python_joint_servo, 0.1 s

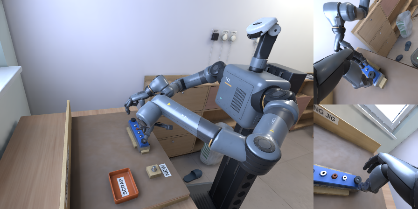R joints 31 47 -40 120 19 -84 67, 593 -156 139, 13 3 -99, 98 -16 12, 43, tips 17 17 124, 26 77 125, 6 76 124, -13 40 66. L joints 61 52 -54 97 110 -65 -58, 559 43 136, 7 -12 -99, 25 96 -10, 43, tips 17 -17 124, 26 -77 125, 6 -76 124, -13 -40 66. Torso joints 692. Base. Camera 711 678 637, -25 -85 -46, -97 22 12
right.servo_j([0.548, 0.822, -0.699, 2.086, 0.329, -1.461, 1.172])
right.gripper.move(0.043)
right.move_thumb(0.017, 0.017, 0.124)
right.move_index(0.026, 0.077, 0.125)
right.move_middle(0.006, 0.076, 0.124)
right.move_ring(-0.013, 0.040, 0.066)
left.servo_j([1.058, 0.902, -0.948, 1.691, 1.913, -1.141, -1.017])
left.gripper.move(0.043)
left.move_thumb(0.017, -0.017, 0.124)
left.move_index(0.026, -0.077, 0.125)
left.move_middle(0.006, -0.076, 0.124)
left.move_ring(-0.013, -0.040, 0.066)
torso.move(0.692)
base.move(0.000, 0.000, 0.000)

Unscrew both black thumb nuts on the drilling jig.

right.servo_j([0.601, 0.743, -0.729, 2.015, 0.310, -1.605, 1.267])
right.move_middle(0.006, 0.076, 0.125)
left.servo_j([1.160, 0.717, -0.969, 1.420, 1.978, -1.456, -1.348])
left.move_middle(0.006, -0.076, 0.125)
